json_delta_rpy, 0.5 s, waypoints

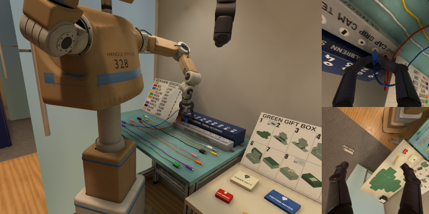R 417 -398 1372, 0 0 -100, 0 100 0, 126, tips 0 -74 146, 0 74 147. L 273 492 920, -1 39 -92, -99 -10 -3, 7, tips 0 11 145, 0 -13 147. Base. Camera 413 -678 1352, -25 92 -29, 96 27 3

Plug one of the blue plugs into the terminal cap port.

{"right": {"position": {"x": 0.6, "y": 1.1, "z": 0.3}}, "left": {"position": {"x": 0.5, "y": -1.9, "z": -10.0}, "rotation": {"roll": -0.3, "pitch": 0.2, "yaw": 0.0}, "grip": 0.01, "thumb": {"thumb_x": 0.0, "thumb_y": -29.3, "thumb_z": -18.4}, "index": {"index_x": 0.0, "index_y": 45.2, "index_z": -31.8}}, "base": {"forward": 0.4, "left": -0.1, "turn_left": 0.0}}
